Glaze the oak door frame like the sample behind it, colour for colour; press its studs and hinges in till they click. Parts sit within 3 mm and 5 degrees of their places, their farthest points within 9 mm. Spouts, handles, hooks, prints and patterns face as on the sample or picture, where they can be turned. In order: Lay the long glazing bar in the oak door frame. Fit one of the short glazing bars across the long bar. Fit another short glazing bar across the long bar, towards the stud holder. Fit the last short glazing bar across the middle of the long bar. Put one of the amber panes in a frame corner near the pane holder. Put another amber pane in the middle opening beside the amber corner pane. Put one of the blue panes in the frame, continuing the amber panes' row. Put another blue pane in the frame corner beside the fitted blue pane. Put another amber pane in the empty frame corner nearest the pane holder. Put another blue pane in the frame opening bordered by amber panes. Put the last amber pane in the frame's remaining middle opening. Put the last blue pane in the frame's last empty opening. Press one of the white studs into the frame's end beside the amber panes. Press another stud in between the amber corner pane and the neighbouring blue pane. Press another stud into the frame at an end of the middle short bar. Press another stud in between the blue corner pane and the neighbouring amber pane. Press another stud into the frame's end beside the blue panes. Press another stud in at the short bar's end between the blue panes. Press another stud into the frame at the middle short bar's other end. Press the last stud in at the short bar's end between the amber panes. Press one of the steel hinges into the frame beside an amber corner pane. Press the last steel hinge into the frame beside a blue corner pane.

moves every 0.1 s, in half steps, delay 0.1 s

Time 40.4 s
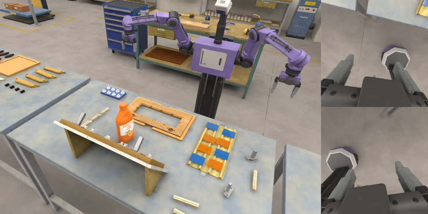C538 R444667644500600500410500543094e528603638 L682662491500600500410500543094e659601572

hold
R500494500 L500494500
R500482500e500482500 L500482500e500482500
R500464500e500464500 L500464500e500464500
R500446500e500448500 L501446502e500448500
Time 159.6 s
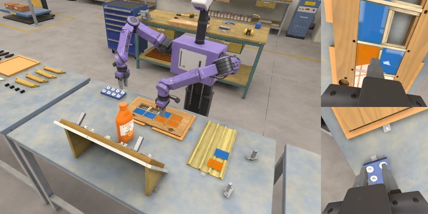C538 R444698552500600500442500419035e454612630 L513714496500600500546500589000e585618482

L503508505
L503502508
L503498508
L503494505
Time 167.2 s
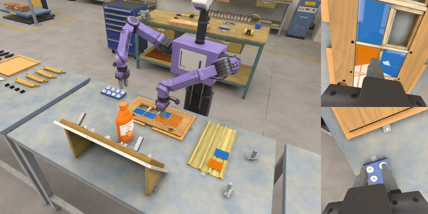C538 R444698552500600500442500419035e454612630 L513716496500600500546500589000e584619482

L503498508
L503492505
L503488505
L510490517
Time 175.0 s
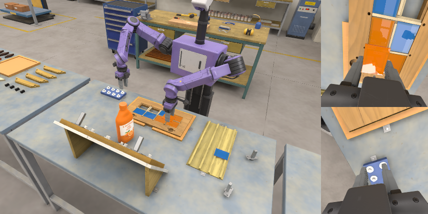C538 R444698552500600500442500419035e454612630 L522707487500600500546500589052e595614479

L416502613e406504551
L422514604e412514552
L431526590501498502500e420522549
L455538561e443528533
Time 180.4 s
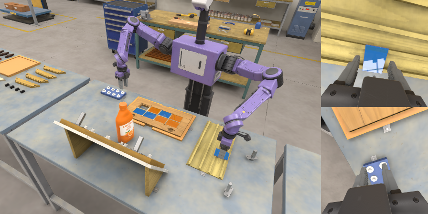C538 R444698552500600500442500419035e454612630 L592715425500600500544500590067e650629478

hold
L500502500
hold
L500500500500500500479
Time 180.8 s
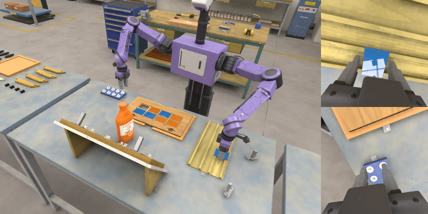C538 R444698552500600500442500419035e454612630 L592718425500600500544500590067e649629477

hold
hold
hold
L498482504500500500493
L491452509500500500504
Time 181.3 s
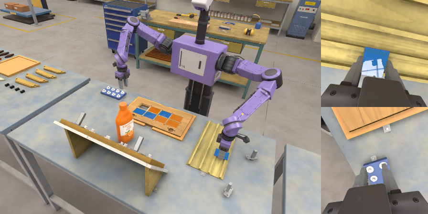C538 R444698552500600500442500419035e454612630 L592718425500600500544500590052e649629477

L471434525
L443442550e495476503
L418464575
L404484585
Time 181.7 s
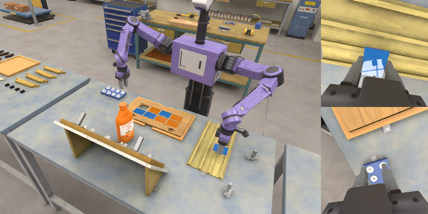C538 R444698552500600500442500419035e454612630 L588709429500600500544500590052e650626478

L401496589
L400500590e441474486
L400500590501502502500e436478486
L400500590
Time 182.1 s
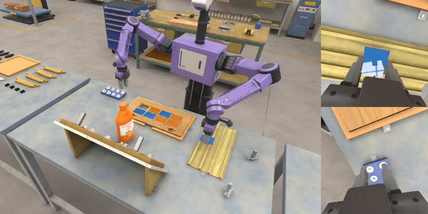C538 R444698552500600500442500419035e454612630 L571707444501600500544500590052e642621476

L401500589
L401500589
L400500590e407478497
L400500590e405484501
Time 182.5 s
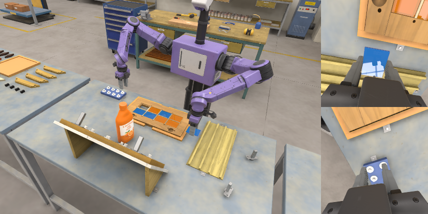C538 R444698552500600500442500419035e454612630 L554707459500600500545500590052e629617475

L400500590e401488506
L401500589e399490513
L400498588e398492518
L401500589e397496524
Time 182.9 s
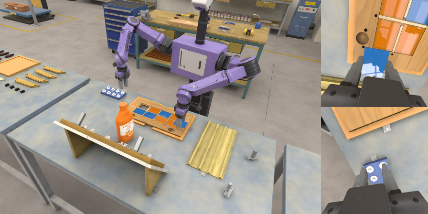C538 R444698552500600500442500419035e454613630 L537707474500600500545500589052e612614475

L401500589e396498529
L400500590e398502536
L400500590e398508540
L401500589500502500500e400514546
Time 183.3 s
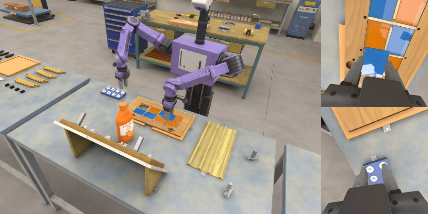C538 R444698552500600500442500419035e454612630 L520708489500600500545500589052e594613480

L400498588e402518552
L401498589e408522557
L400500588
L401502589
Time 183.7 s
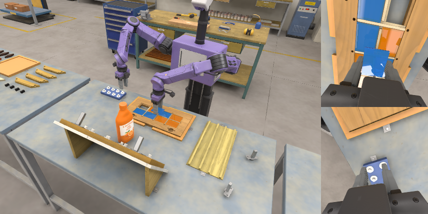C538 R444698552500600500442500419035e454612630 L503707505501600500545500589052e577616489

L405508584
L412520580
L432532560e443552555
L460542533
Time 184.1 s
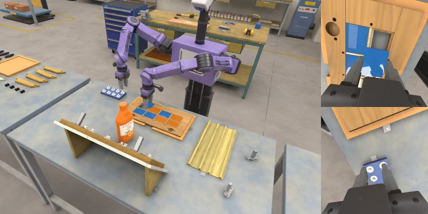C538 R444698552500600500442500419035e454613630 L487709520501600500545499589052e562622502

L485538510
L498524497
hold
hold
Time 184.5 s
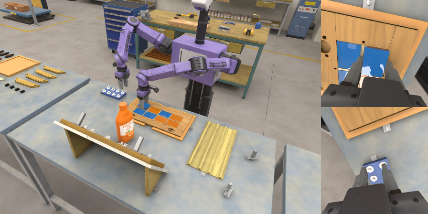C538 R444698552500600500442500419035e454612630 L482715524501600500545500589052e557628506

L500500500
hold
R500500500500502500491
R497502500500516500500 L502502499
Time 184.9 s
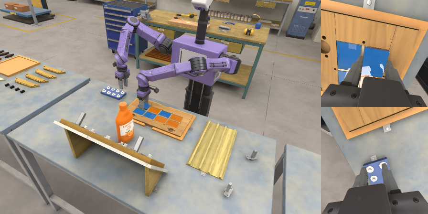C538 R444698553500600500442500419035e454612630 L482715524500600500545500589052e557628506

R494504499500532500500 L502506499
R490508500500542500500 L502508499
R488512501500546500500 L500508500500500500515
R486514500500548500500 L500506500
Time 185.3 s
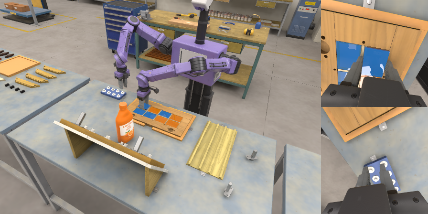C538 R443698552500600500431500428026e455611629 L482716524500600500545500589052e557629506

R486514500500548500500e501492487 L500502500
R484514502500548500500e501494487 L502490499
R486516500500548500500e500494486 L502474499
R484516502500548500500e501492484 L500444500
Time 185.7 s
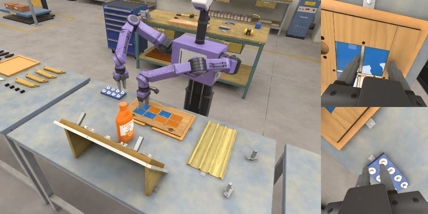C538 R441701552500600500413500450026e455609627 L482716524500600500545500589067e557629506

R484514499500548500500e502490482 L505418497
R483514500500548500500e502492482 L526410482
R486514500500548500500e502492482 L555418464
R486514500501548502500e502492482 L582444442
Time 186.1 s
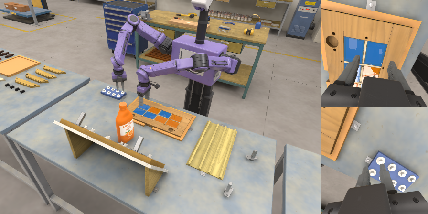C538 R438704552500600500403500477026e455608624 L483705523500600500546500589067e560622504

R487514499501548502500e502492482 L600468430
R487516499500546500500e503492480 L609488425
R487516499500546500500e502492479 L611496424
R488518501500548500500 L611500424
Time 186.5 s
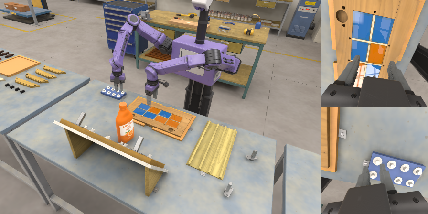C538 R435706553500600500400500505026e456606620 L498698512500600500545500589067e574612493

R491518501500548500500 L611500424
R496516501500548500500 L612502423e609488450
R499512498498544501500 L612502423e613496455
R500508500500532500500 L612502423e614502461
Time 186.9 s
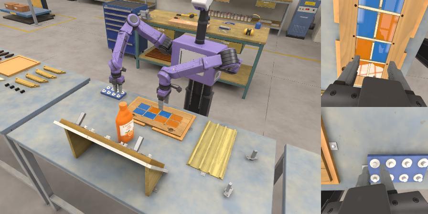C538 R434709553501600500406500533026e456605616 L516697500500600500546500589067e591608484

L613502425e618502470
R500500500500506500500 L613502425e619508477
L611502424e619512485
L611502424e621518491
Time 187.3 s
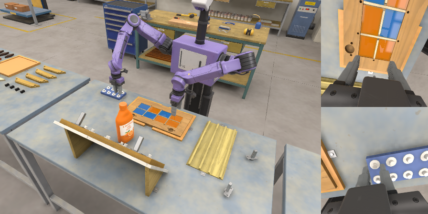C538 R434711553501600500411500546026e457604615 L535697487500600500545500589067e612608478

L611502424e618524497
L612502423
L612502423
L612502423
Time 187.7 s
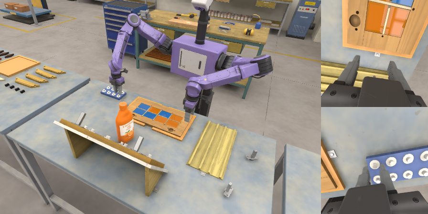C538 R434710552500600500411500546026e457604615 L553697474499600500545500589067e632612477

L611502424e608548521
L611502424
L609504425
L596504435
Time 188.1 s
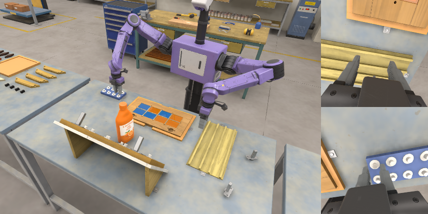C538 R434710553500600500411500546026e457604615 L572697461499600500546500589067e651619481

L575504450
L545502470
hold
L507500495
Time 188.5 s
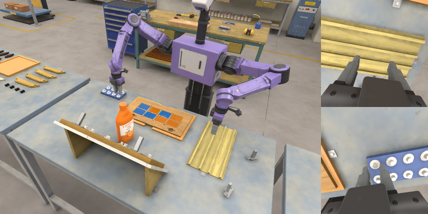C538 R434710552500600500411500546026e457604615 L586698452500600500545500589067e661626485

hold
L502500499500500500500
hold
hold
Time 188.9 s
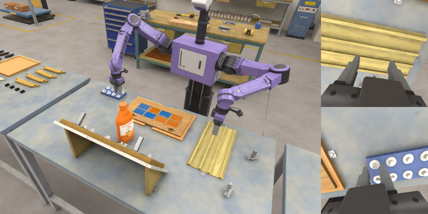C538 R434710553500600500411500546026e457604615 L586698451500600500546500589067e661626485

R500520500
R497538500
R497540500
R497526500
